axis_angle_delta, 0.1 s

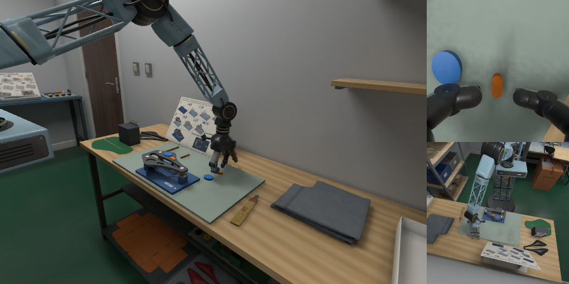R 748 -275 36, -2 1 -100, 100 8 -2, 35, tips 0 -30 158, 30 124 157, 0 28 161, -30 118 163. Base. Camera -36 -726 514, 79 50 -36, 55 -84 4

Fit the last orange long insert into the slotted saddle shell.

position: -0.1 -0.1 -0.8; rotation: -0.36 -0.75 0.55 0.9; gripper: 3.6; thumb: 0.0 0.0 0.0; index: 0.0 0.0 0.0; middle: 0.0 -0.1 0.0; ring: 0.0 0.6 -0.6
base: 0.0 0.0 0.0
